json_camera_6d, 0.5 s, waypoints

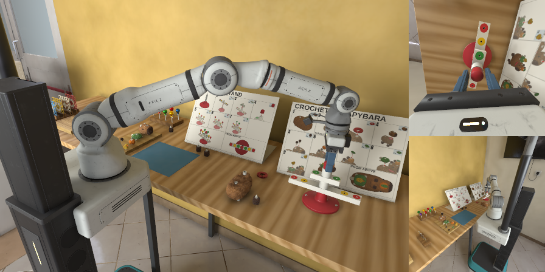R 409 95 910, 0 91 42, 32 -40 86, 38. Base. Camera 631, -1 -91 -43
{"arm": {"position": [0.409, 0.095, 0.910], "rotation": [-0.946, -0.137, 0.294, 0.324, -0.398, 0.858], "gripper": 0.038}, "base": [0.000, 0.000, 0.000]}

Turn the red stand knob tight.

{"arm": {"position": [0.410, 0.094, 0.910], "rotation": [-0.909, -0.177, 0.378, 0.417, -0.382, 0.825], "gripper": 0.024}, "base": [0.000, 0.000, 0.000]}
